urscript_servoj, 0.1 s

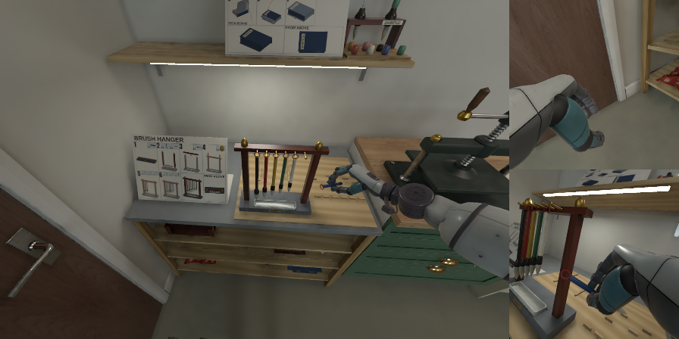R joints 18 70 -31 107 131 -9 -48, 626 -330 964, 35 52 -78, 82 23 53, 7, tips 22 43 152, 30 71 154, 6 71 154. L joints -6 24 -43 68 -42 -61 155, 215 324 365, 25 1 -97, -25 -97 -7, 40, tips 21 -27 153, 30 -88 154, 6 -88 155. Torso joints 553. Base. Camera 131 -3 1537, 72 -2 -70, -3 -100 0
servoj([0.3201, 1.2283, -0.5412, 1.8727, 2.2867, -0.1508, -0.8393]) # right
rq_move(240) # right
set_thumb([0.022, 0.043, 0.152]) # right
set_index([0.030, 0.071, 0.154]) # right
set_middle([0.006, 0.071, 0.154]) # right
servoj([-0.1034, 0.4128, -0.7489, 1.1792, -0.7335, -1.0684, 2.7071]) # left
rq_move(168) # left
set_thumb([0.021, -0.027, 0.153]) # left
set_index([0.030, -0.088, 0.154]) # left
set_middle([0.006, -0.088, 0.155]) # left
set_torso([0.553])
set_base([0.000, 0.000, 0.0000])

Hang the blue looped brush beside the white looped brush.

servoj([0.1098, 1.1817, -0.3734, 1.9811, 2.3385, 0.0422, -0.8392]) # right
rq_move(255) # right
set_thumb([0.023, 0.055, 0.149]) # right
set_index([0.030, 0.062, 0.151]) # right
set_middle([0.006, 0.067, 0.152]) # right
servoj([-0.1030, 0.4126, -0.7486, 1.1797, -0.7342, -1.0699, 2.7069]) # left
rq_move(169) # left
set_thumb([0.022, -0.027, 0.153]) # left
set_index([0.030, -0.088, 0.155]) # left
set_middle([0.006, -0.088, 0.154]) # left
set_base([0.000, 0.000, -0.0001])
